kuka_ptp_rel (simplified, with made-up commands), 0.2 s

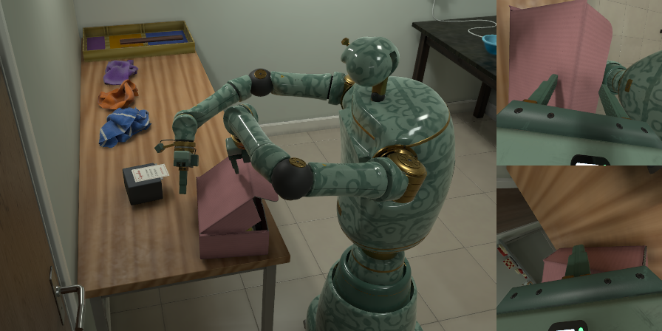R joints 104 15 -117 53 -52 62 6, 648 -47 101, 6 59 -81, -8 -80 -59, 0. L joints 115 24 -95 99 -88 89 -42, 437 5 220, -17 -31 -93, -98 0 18, 78. Torso joints 279. Base. Camera 530 1281 1083, -5 -83 -56, -100 6 1

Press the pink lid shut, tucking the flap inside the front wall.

R: PTP_REL {A1 -1.22, A2 -1.93, A3 0.39, A4 -0.65, A5 -0.20, A6 0.38, A7 -1.25}
L: PTP_REL {A1 -0.03, A2 0.06, A3 -0.01, A4 -0.03, A5 0.01, A6 0.01, A7 -0.09}
